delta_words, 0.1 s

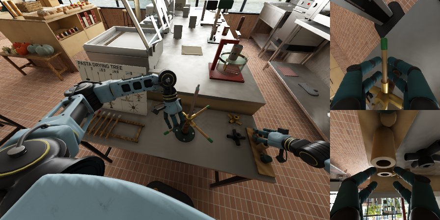R 496 522 265, 3 72 70, -100 0 4, 36, tips 18 -26 131, 19 26 131, -19 26 131, -19 -25 131. L 46 445 262, 18 89 -42, -51 45 73, 12, tips 19 13 131, 19 -15 131, -19 -15 131, -19 13 131. Base. Camera 1371, 0 78 63, 100 0 0

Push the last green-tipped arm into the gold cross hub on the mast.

R down 4 tipaway 0 close 10t500506500i500495500m500496500r500505500 L left 1 up 3 away 1 open 11t500506500i500495500m500494500r500506500 B500500500
